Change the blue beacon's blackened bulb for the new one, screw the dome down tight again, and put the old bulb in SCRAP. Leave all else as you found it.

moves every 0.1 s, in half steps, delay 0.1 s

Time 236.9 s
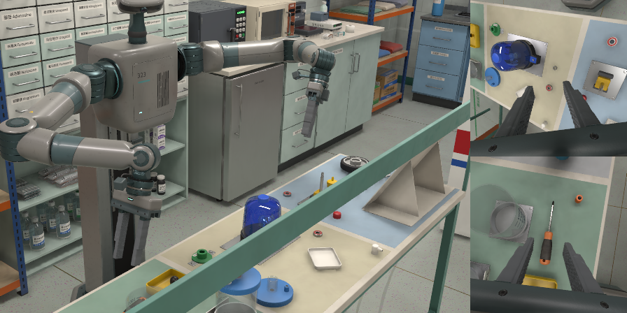C521 R436707590485594470419505558052e363640627 L564678752480588458525546585051e558627863

done
